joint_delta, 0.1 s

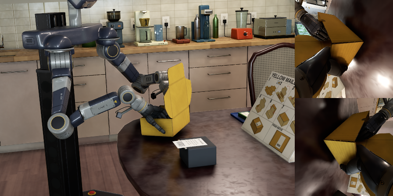R joints 53 38 -77 104 46 -61 -73, 524 -105 797, 67 -10 -73, 0 99 -14, 5, tips 14 37 123, 21 57 125, 4 57 124, -12 56 121, -28 57 109. L joints 56 44 -84 104 49 -56 -69, 524 114 795, 67 11 -73, -1 99 14, 4, tips 14 -38 123, 19 -57 124, 5 -57 124, -13 -55 120, -28 -58 109. Torso joints 485. Base. Camera 1189 -1663 1368, -42 88 -24, 91 42 -4

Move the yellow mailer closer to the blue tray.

R499500500500503498501495t501516494i499492497m500499499r500500500l500500500 L500499500500504500500497t506468483i501516493m500506497r500502499l500499500 B528552450
